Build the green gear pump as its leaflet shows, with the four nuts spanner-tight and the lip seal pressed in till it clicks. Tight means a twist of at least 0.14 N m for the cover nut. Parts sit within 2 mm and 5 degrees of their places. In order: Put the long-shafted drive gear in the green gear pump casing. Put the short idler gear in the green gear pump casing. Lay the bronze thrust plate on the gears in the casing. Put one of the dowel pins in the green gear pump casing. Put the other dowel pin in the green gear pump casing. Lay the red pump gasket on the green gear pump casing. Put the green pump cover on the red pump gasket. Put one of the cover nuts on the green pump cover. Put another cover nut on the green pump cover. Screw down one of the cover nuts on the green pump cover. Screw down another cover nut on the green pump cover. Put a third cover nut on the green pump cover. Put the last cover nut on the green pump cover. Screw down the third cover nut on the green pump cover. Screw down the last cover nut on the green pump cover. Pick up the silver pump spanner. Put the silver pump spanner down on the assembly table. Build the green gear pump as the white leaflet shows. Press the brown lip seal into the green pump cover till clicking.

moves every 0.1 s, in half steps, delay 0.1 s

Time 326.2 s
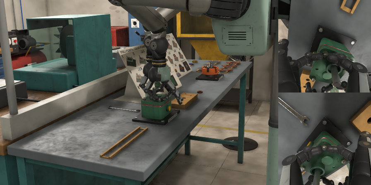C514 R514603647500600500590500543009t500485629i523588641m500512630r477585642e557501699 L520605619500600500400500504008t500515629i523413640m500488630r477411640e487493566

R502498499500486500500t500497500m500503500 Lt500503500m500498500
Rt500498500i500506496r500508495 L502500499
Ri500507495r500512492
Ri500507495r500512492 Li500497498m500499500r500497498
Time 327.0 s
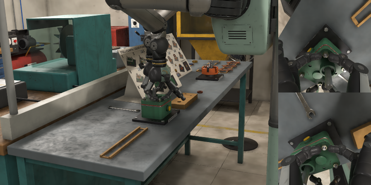C514 R514603647500600500570500572012t500484629i523598633m500514630r477601630e556498698 L520605619500600500405500468011t500516629i523401633m500487631r477404635e486496565

R502498499500456500500m500500501 L503500497500458500500i500504503r500498498
R503500497500514500500t500504498i500501499m500492496r500498502 L503500497500516500500t500496498i500505504m500504498r500498499
R503498497500568500500t500510494i500496503m500484490r500495504 L503500497500568500500i500505504m500505498r500498498
R503498497500594500500t500512493i500494505m500482488r500493506 L503500497500592500500t500496498i500505503m500506498r500499499e504476505
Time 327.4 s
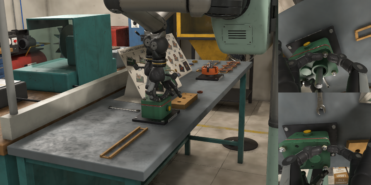C514 R514603647500600500546500589008t500486628i523602630m500512630r477601630e556496698 L520605619500600500418500442008t500515628i523403634m500489629r477404635e486497565

R503498497501600502500t500510494i500494505m500483490r500493505e501516502 L503500497500598500500t500495498i500505503m500507497r500502501
R503498497501600502500i500494505m500485491r500494505 L502500496498598501500t500494497i500504503r500505504
R503498497500592500500t500509495i500493505m500486492r500493505 L502500496498592501500i500504503m500509496r500506504
R503498497500560500500t500507496i500494504m500489494r500493504 L502500496500558500500t500493496i500505503m500510495r500506504
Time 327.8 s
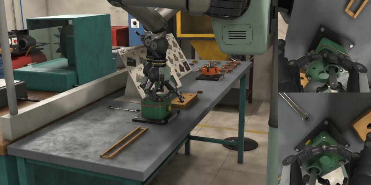C514 R514603647500600500593500536007t500486629i523595636m500511630r477594637e557500699 L520605619500600500400500510007t500514629i523409638m500489630r477405635e487492567

R502500499500522500500t500506496i500496503m500491494r500495503 L500500497500522500500i500505503
R502500499500504500500t500505497i500495503m500492496r500496502 Lt500492496i500506503m500511494r500506503
Ri500496502m500493496r500494503 Li500506503r500507504
R502500499500498500500t500503498i500499500m500495497r500496502 L502500499500498500500t500494497m500509496r500505503
